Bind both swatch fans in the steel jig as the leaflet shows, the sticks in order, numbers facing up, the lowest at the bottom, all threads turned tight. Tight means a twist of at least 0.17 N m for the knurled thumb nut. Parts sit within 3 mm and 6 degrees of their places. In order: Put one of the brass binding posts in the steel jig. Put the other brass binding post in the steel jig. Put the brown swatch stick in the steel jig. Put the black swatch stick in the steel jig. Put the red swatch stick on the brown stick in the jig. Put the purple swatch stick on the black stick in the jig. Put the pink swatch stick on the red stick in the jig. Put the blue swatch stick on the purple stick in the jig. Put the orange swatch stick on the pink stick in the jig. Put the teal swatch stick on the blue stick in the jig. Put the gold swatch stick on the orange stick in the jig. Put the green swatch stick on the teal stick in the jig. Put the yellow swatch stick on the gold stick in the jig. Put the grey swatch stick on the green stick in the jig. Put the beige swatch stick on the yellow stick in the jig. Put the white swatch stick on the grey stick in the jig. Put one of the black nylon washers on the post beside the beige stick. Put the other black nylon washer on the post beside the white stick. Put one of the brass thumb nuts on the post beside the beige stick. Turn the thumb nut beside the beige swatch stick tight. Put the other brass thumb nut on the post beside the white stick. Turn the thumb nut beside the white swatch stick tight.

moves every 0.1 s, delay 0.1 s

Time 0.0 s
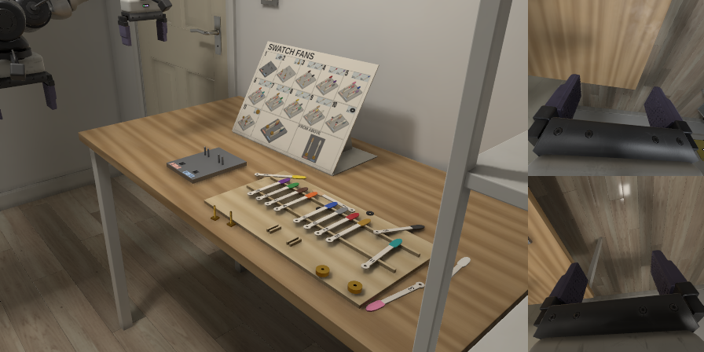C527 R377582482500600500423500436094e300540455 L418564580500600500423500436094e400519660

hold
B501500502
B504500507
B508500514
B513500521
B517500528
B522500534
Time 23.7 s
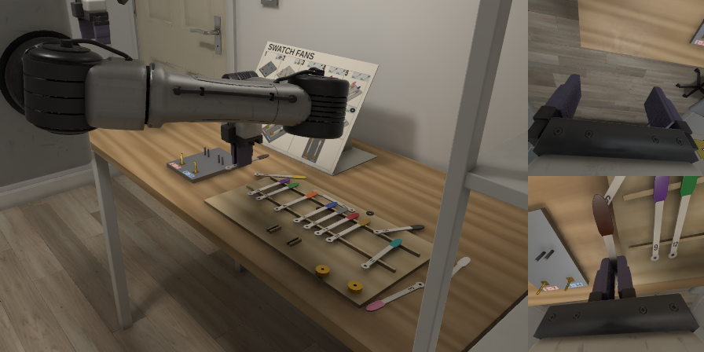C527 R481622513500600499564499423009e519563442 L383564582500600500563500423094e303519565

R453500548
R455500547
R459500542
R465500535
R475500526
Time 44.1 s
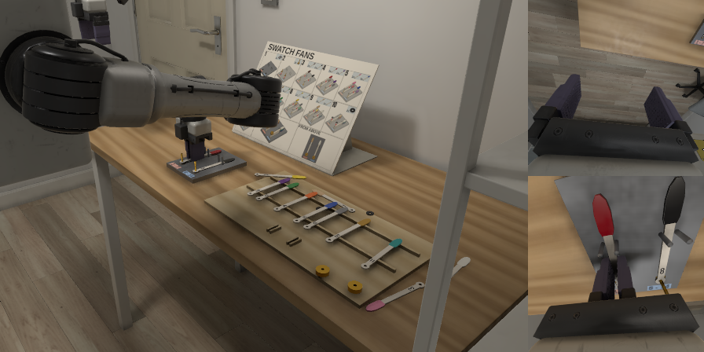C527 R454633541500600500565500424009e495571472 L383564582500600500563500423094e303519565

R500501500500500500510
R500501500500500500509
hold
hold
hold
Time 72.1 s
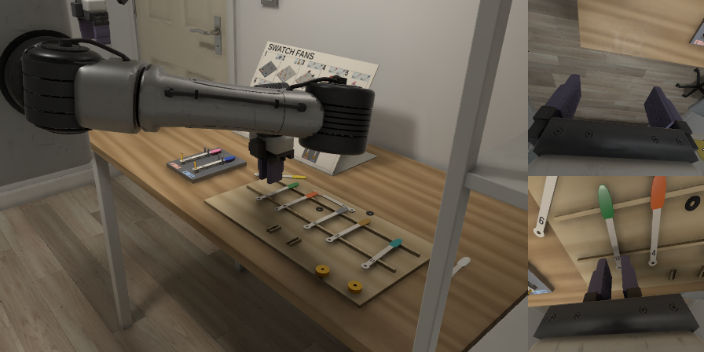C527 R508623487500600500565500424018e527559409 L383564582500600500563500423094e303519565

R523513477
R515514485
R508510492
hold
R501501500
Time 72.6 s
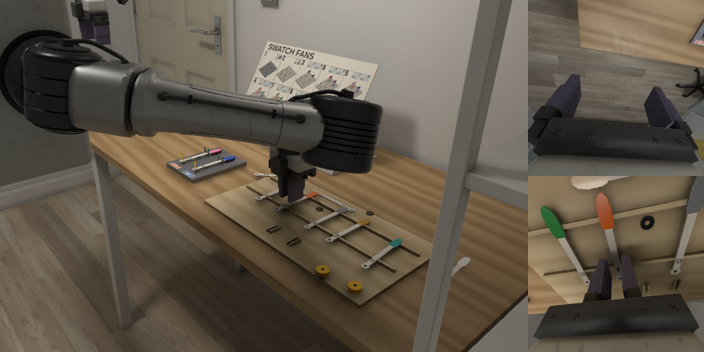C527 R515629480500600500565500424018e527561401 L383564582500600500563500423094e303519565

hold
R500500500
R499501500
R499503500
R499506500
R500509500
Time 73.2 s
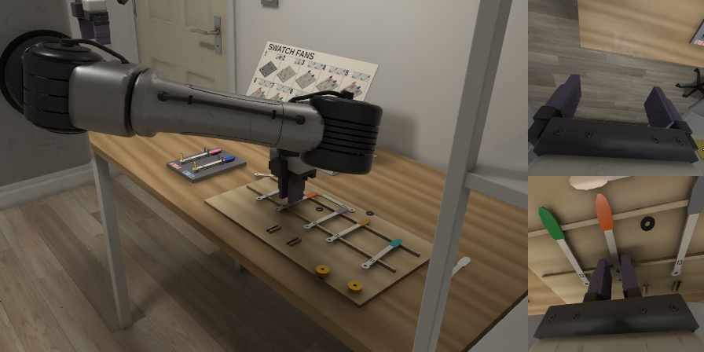C527 R515630480500600500565500424018e527562402 L383564582500600500563500423094e303519565

R500510500
R500507500
R500503501500500500482
hold
R500500500
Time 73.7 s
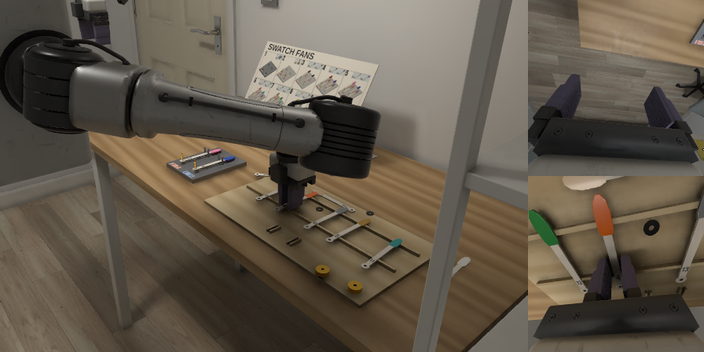C527 R515633480500600500565500424016e526563402 L383564582500600500563500423094e303519565

hold
hold
hold
R500496500e501495501
R500490500
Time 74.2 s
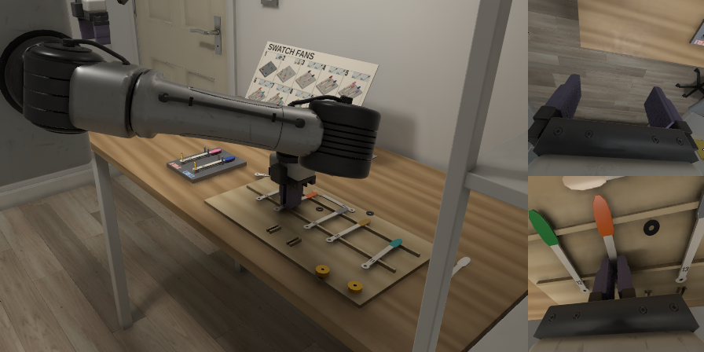C527 R515633480500600500565500424009e527563402 L383564582500600500563500423094e303519565

R499482502
R495475506
R488475512
R480483521
R472493529
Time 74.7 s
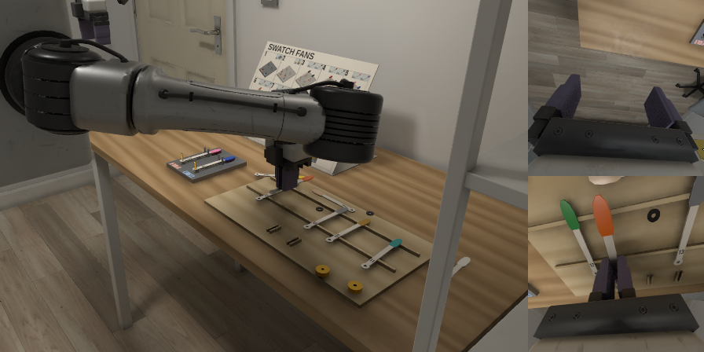C527 R510622484500600500565500424009e527558407 L383564582500600500563500423094e303519565

R464498537
R460500542
R457500545e490503556
R456500546
R457500546
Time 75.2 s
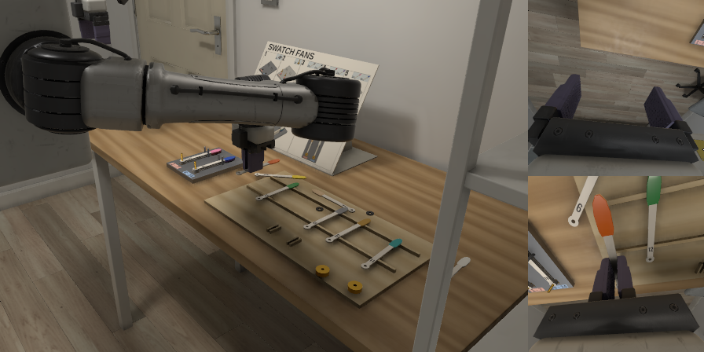C527 R489622506500600500565500424009e523560433 L383564582500600500563500423094e303519565

R457500545
R456500545
R456500544
R458500543
R462500539
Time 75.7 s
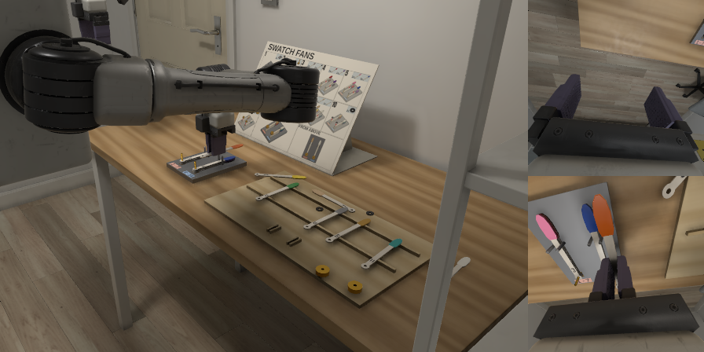C527 R465622529500600500565500424009e508563460 L383564582500600500563500423094e303519565

R468500533
R477500524
R486500516
R493500508
R497499503
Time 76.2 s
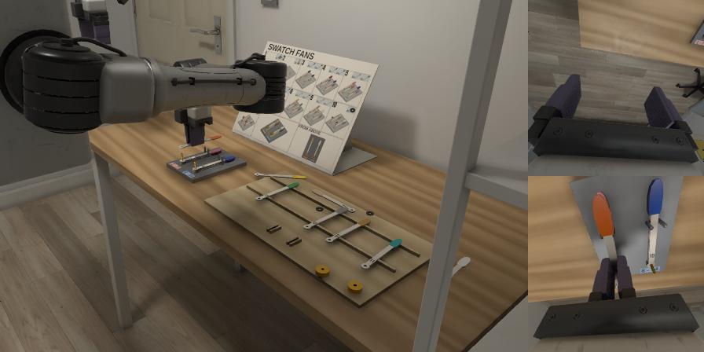C527 R454622540500600500565500424009e497564472 L383564582500600500563500423094e303519565

hold
hold
hold
R501504500
R500508500
R500510500
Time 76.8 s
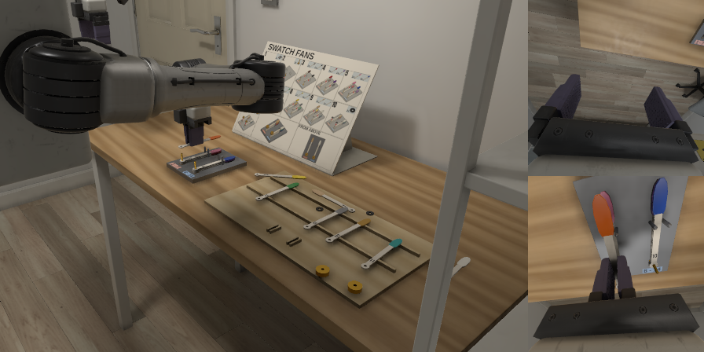C527 R454623541500600500565500424009e497565472 L383564582500600500563500423094e303519565

R500509500
R500508500
R500507500
R500508500
R500510500
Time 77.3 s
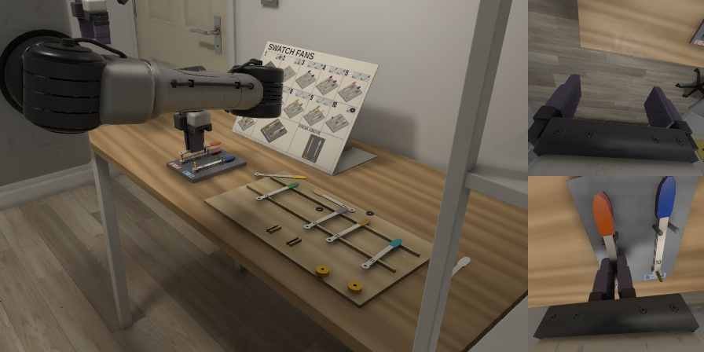C527 R454627541500600500565500424009e496567472 L383564582500600500563500423094e303519565

R500511500
R500510500
R500507500
hold
hold
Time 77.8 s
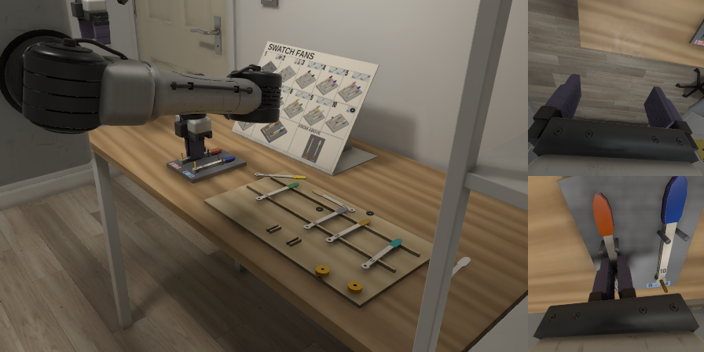C527 R454631541500600500565500424009e496569472 L383564582500600500563500423094e303519565

R500500500500500500510
R500500500500500500509
hold
hold
hold
R500494500
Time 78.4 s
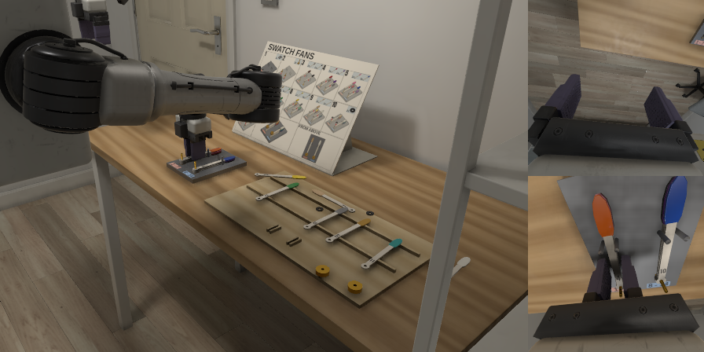C527 R454631541500600500565500424018e496569472 L383564582500600500563500423094e303519565

R500488500
R500482500
R501480499
R504485496
R508493491
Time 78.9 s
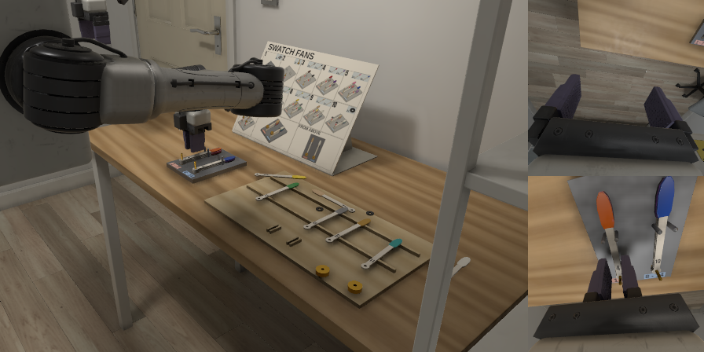C527 R454624540500600500565500424018e498565472 L383564582500600500563500423094e303519565

R515499481500499500500
R524500473
R533501463500499500500
R539500455500499500500
R542500451500498500500
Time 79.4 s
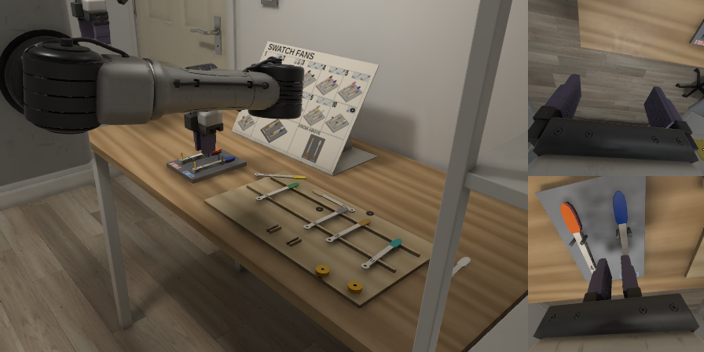C527 R466623527500600501566501425018e511563456 L383564582500600500563500423094e303519565

R543500449
R543501449499498500500
R543501449
R543500450500499499500
R544500449500498499500
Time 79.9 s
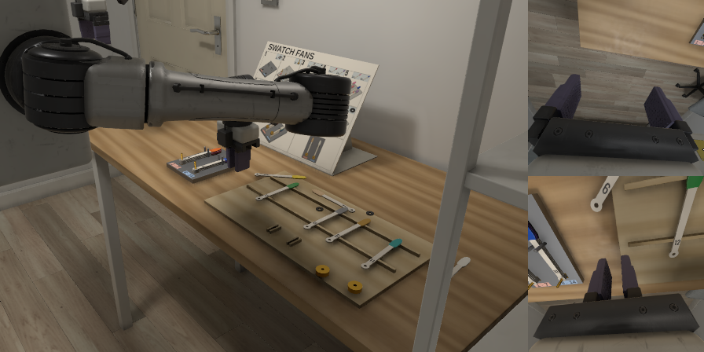C527 R489623501500600501568501427018e525560425 L383564582500600500563500423094e303519565

R544500449
R544500449499499500500
R543500450500499500500
R543500450500498500500
R543500450e492492446
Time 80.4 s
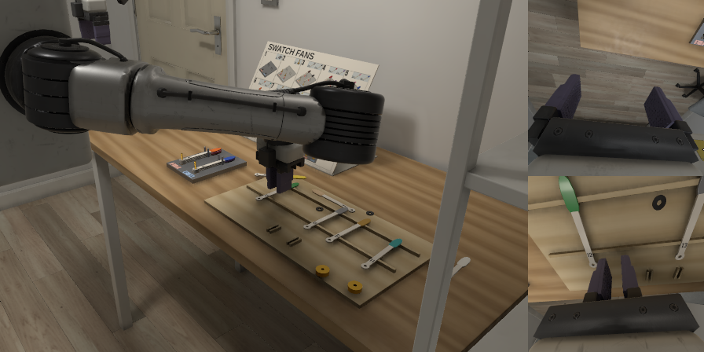C527 R513623474501600501570500429018e527557393 L383564582500600500563500423094e303519565

R543500450500499500500e490490452
R544500449500498500500
R544501449
R542500450500499499500
R540501453499499499500
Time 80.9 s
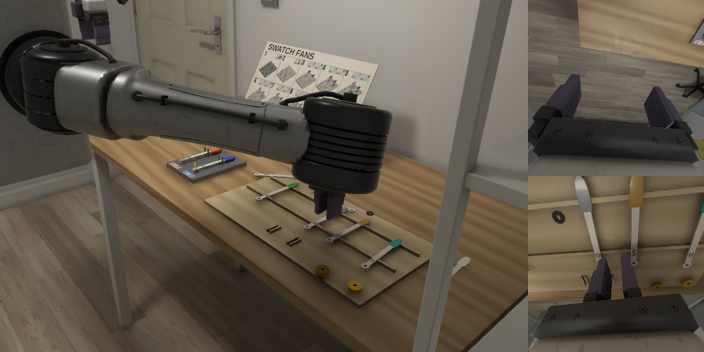C527 R537623448500600502572501431018e520554369 L383564582500600500563500423094e303519565

R535505460499498499500
R528510468
R519513478
R511512486500500500500
R505507494
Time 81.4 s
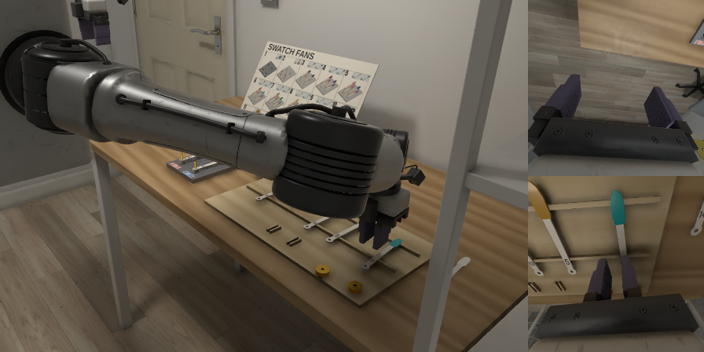C527 R552627431501600501574500432018e517554361 L383564582500600500563500423094e303519565

R502503498
hold
hold
R500502500500501500500
R500505501499503501500
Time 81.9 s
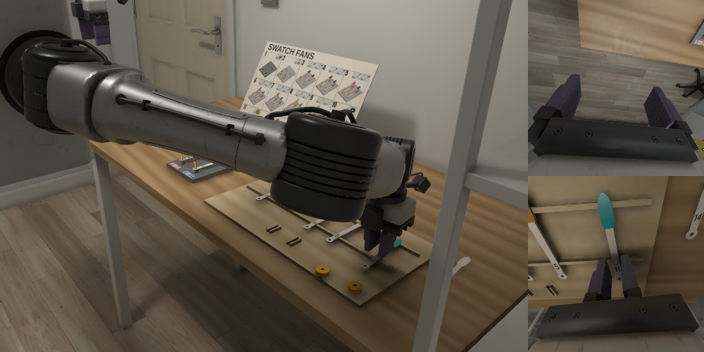C527 R553629430501600501573500432018e517555361 L383564582500600500563500423094e303519565

R500509501
R500510501
R500508500
R500505500500500500482
hold
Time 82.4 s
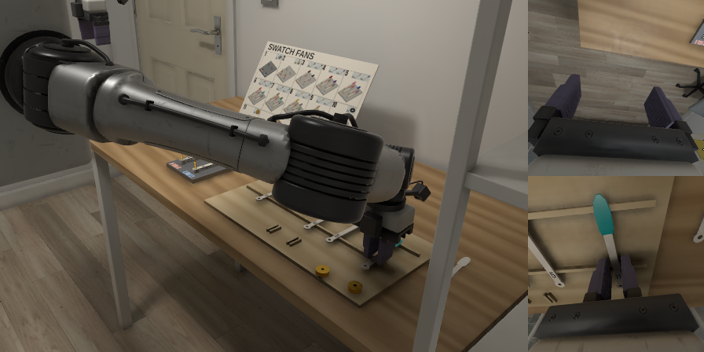C527 R553633430500600500572500430018e518556363 L383564582500600500563500423094e303519565

hold
R500500500
hold
hold
R500499500
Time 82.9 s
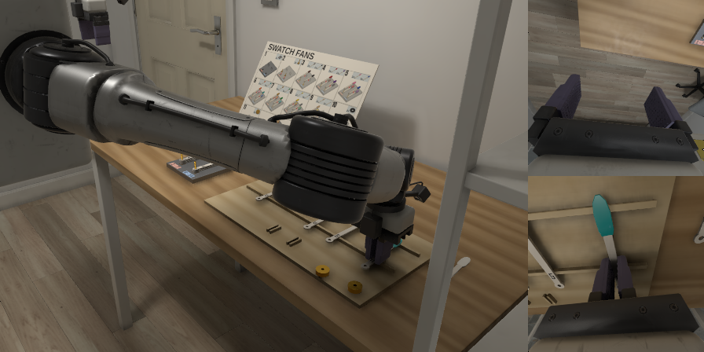C527 R553633430500600500572500430009e518556363 L383564582500600500563500423094e303519565

R500494500
R499486501e499493497
R497478504e500490498
R493473509
R485479517
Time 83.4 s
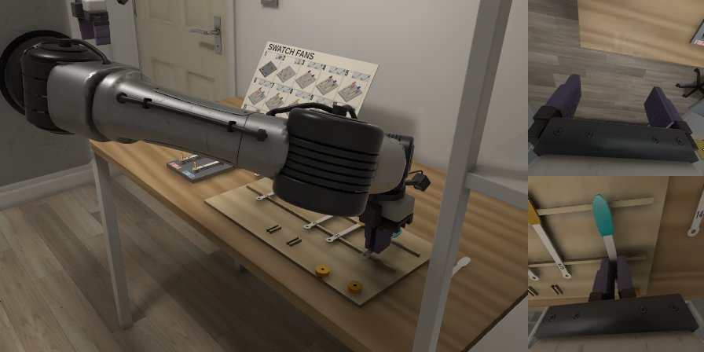C527 R552625432501600500572500430009e517553362 L383564582500600500563500423094e303519565

R476489526500501500500
R467497537
R462499545500501500500
R459500549500501501500
R458500549500501501500e514503538
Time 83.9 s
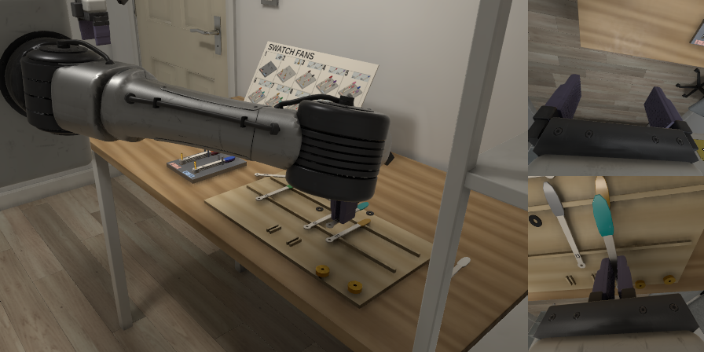C527 R534622451501600500570500429009e522554373 L383564582500600500563500423094e303519565

R457500549500501500500e514501544
R457500550501502500500
R457500549
R456499549500501501500
R457500550500501500500
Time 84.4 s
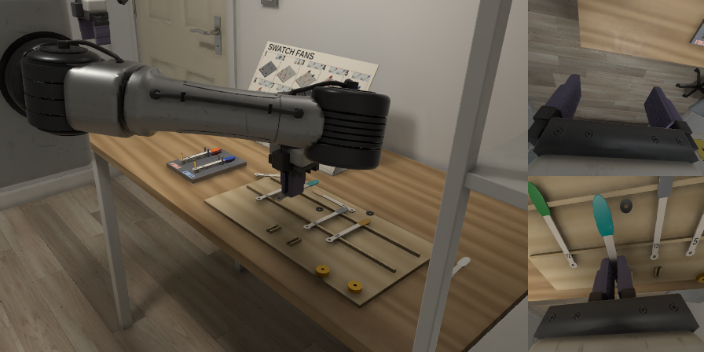C527 R510622477500600500569500427009e527556399 L383564582500600500563500423094e303519565

R458500550500501500500
R457500549500501500500e496503560
R457500549500502501500
R457500550
R457500549501501500500
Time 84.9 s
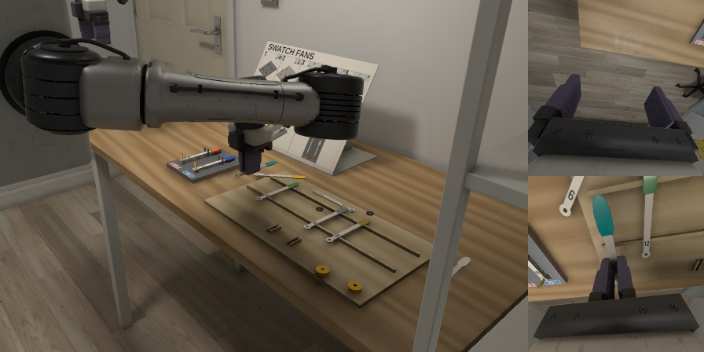C527 R487622503500600499567500425009e523560431 L383564582500600500563500423094e303519565

R458500548501501500500
R460500546
R466500540500501500500
R472500532
R481500521501501500500
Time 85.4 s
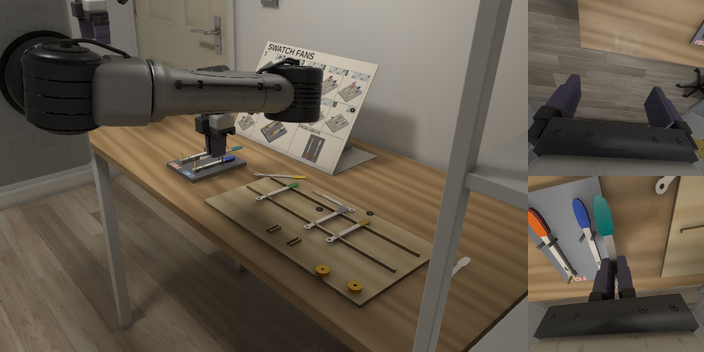C527 R468622523500600499565500424009e513562453 L383564582500600500563500423094e303519565

R489500513
R496500506
hold
hold
hold
R500504500
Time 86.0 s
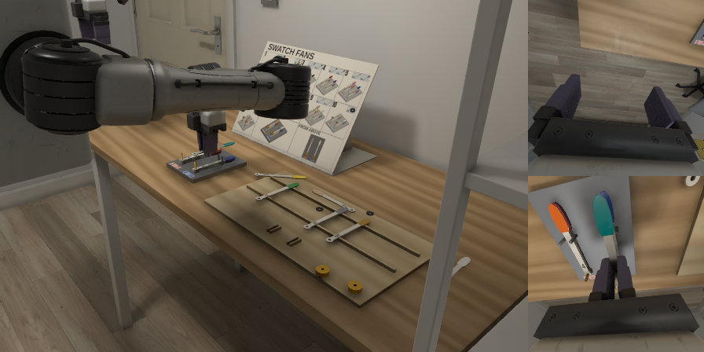C527 R464622528500600500565500424009e508563460 L383564582500600500563500423094e303519565

R500507500500501500500
R499509500
R500509501
R500508501
R500507500
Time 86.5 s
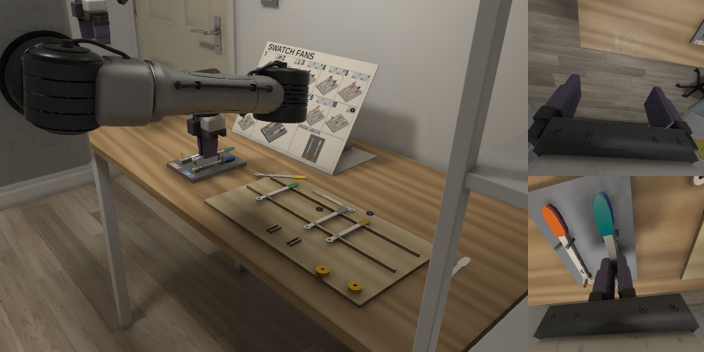C527 R464626528500600500564500423009e508565460 L383564582500600500563500423094e303519565

R500508499
R500510499
R500511500
R500510501
R500506500
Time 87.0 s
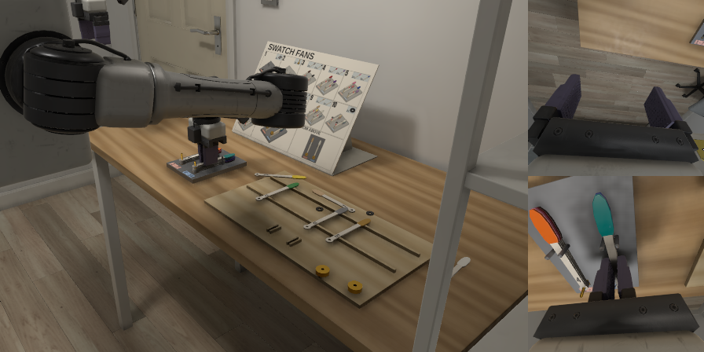C527 R464631528500600500564500423009e507568460 L383564582500600500563500423094e303519565

hold
hold
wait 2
R500501500499500500510
R500501500499500500509
hold
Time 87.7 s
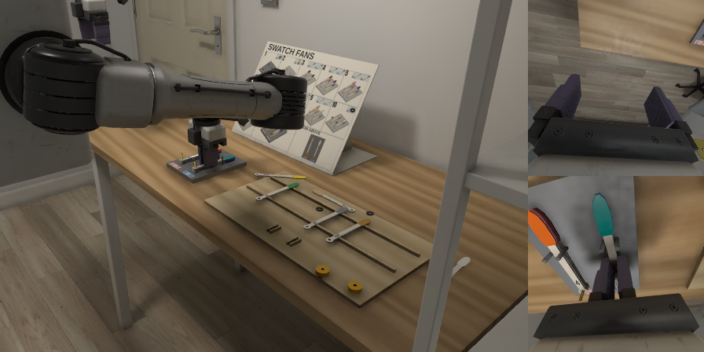C527 R464631528500600500564500423009e507568461 L383564582500600500563500423094e303519565

hold
R500500500
hold
R500496500
R500491500
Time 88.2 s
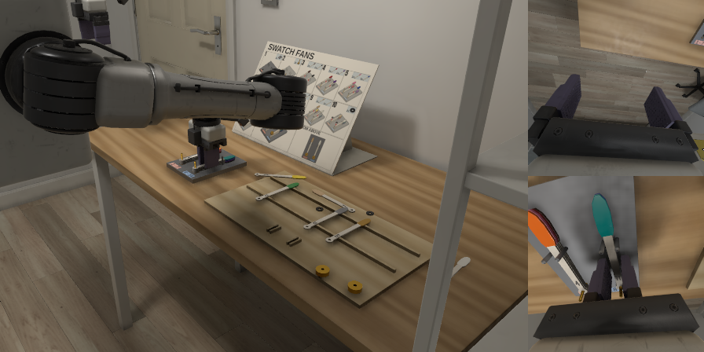C527 R464631528500600500564500423018e507568461 L383564582500600500563500423094e303519565

R500485500
R500480500
R502482498
R506490494
R513497487
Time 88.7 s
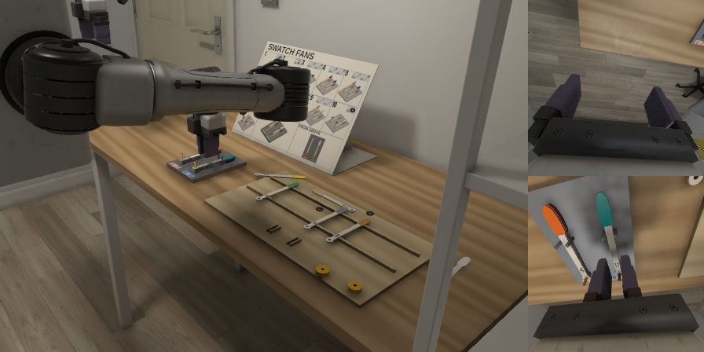C527 R465623527500600500564500423018e509564459 L383564582500600500563500423094e303519565

R521499478
R530500467
R539500458
R544501453500499500500
R546501450
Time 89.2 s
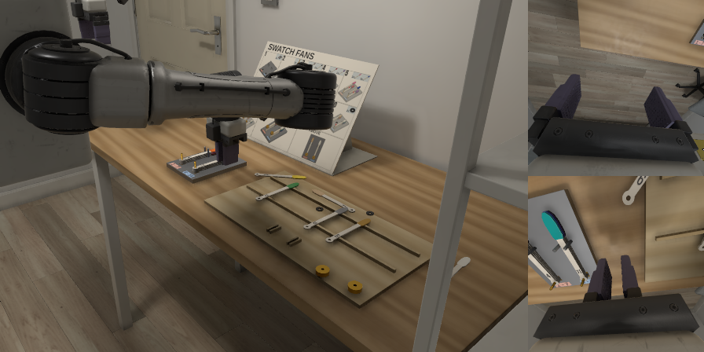C527 R482623509500600500565500424018e520562439 L383564582500600500563500423094e303519565

R546501450
R546500450
R547500450
R547500450e504490441
R547500450e500490442
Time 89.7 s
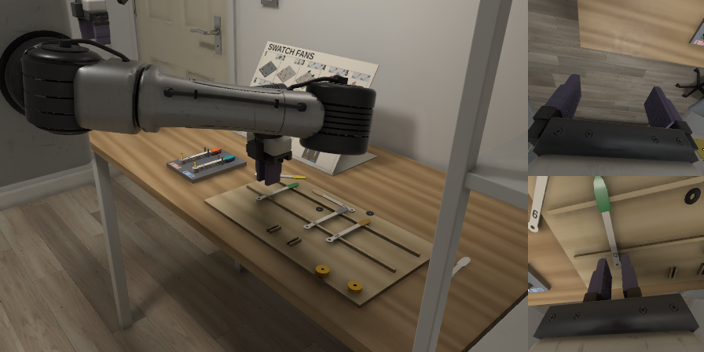C527 R508623483500600500565500424018e527558406 L383564582500600500563500423094e303519565

R546500450e496492445
R545501450e493494448
R545500451e491494453
R541503456e491495462
R534507464
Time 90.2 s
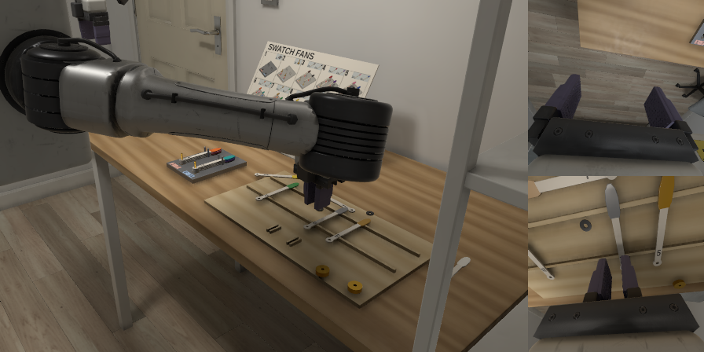C527 R532624458500600500565500424018e524555380 L383564582500600500563500423094e303519565

R525511474500499500500
R516513483
R509511491
R504506496
R501501499
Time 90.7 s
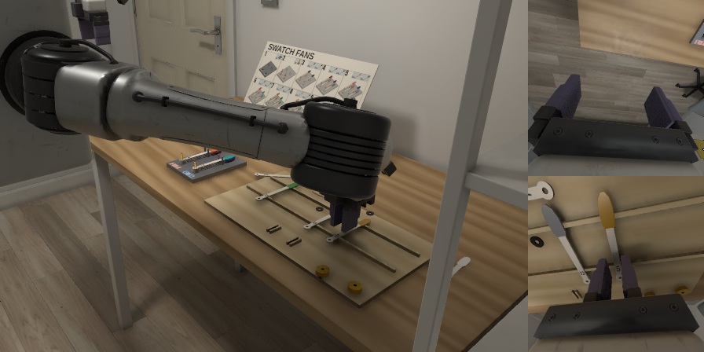C527 R540629450500600500566500425018e522556375 L383564582500600500563500423094e303519565

hold
hold
R500502501500501499500
R500505501
R499508500500501500500
R500510500
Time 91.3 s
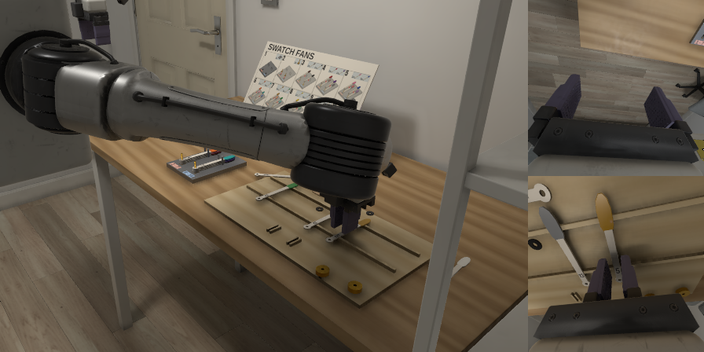C527 R540630450501600500565500424018e523556375 L383564582500600500563500423094e303519565

R500508500
R500505500500500500482
hold
hold
hold
